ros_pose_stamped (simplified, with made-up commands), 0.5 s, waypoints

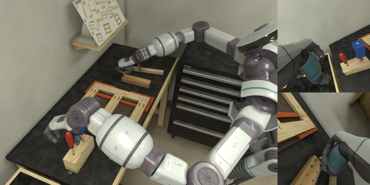R 901 -198 72, 19 -26 -95, 96 26 12, 0, tips 24 44 133, 28 68 135, 9 55 79. L 775 626 332, 2 0 -100, -99 -15 -2, 70, tips 21 -12 153, 30 -103 155, 6 -103 154. Base. Camera 283 1099 1154, 27 -70 -66, -92 -38 3
right_pose: {position: {x: 0.9007, y: -0.1976, z: 0.0716}, orientation: {x: 0.605, y: 0.779, z: -0.047, w: 0.158}}
right_gripper: {position: 0.0000}
right_thumb: {thumb_x: 0.0242, thumb_y: 0.0444, thumb_z: 0.1326}
right_index: {index_x: 0.0280, index_y: 0.0678, index_z: 0.1354}
right_middle: {middle_x: 0.0089, middle_y: 0.0553, middle_z: 0.0793}
left_pose: {position: {x: 0.7751, y: 0.6263, z: 0.3319}, orientation: {x: -0.757, y: 0.653, z: -0.007, w: 0.004}}
left_gripper: {position: 0.0703}
left_thumb: {thumb_x: 0.0212, thumb_y: -0.0125, thumb_z: 0.1528}
left_index: {index_x: 0.0297, index_y: -0.1030, index_z: 0.1545}
left_middle: {middle_x: 0.0060, middle_y: -0.1034, middle_z: 0.1544}
base: {forward: 0.0000, left: 0.0000, turn_left: 0.000}

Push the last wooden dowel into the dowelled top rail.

right_pose: {position: {x: 0.9196, y: -0.1014, z: 0.0844}, orientation: {x: 0.601, y: 0.781, z: -0.052, w: 0.157}}
right_thumb: {thumb_x: 0.0246, thumb_y: 0.0479, thumb_z: 0.1310}
right_index: {index_x: 0.0281, index_y: 0.0643, index_z: 0.1332}
right_middle: {middle_x: 0.0090, middle_y: 0.0553, middle_z: 0.0792}
left_pose: {position: {x: 0.7751, y: 0.6264, z: 0.3315}, orientation: {x: -0.757, y: 0.653, z: -0.007, w: 0.004}}
left_gripper: {position: 0.0707}
left_thumb: {thumb_x: 0.0208, thumb_y: -0.0131, thumb_z: 0.1531}
left_index: {index_x: 0.0301, index_y: -0.1023, index_z: 0.1547}
left_middle: {middle_x: 0.0060, middle_y: -0.1033, middle_z: 0.1544}
base: {forward: 0.0000, left: 0.0001, turn_left: 0.000}
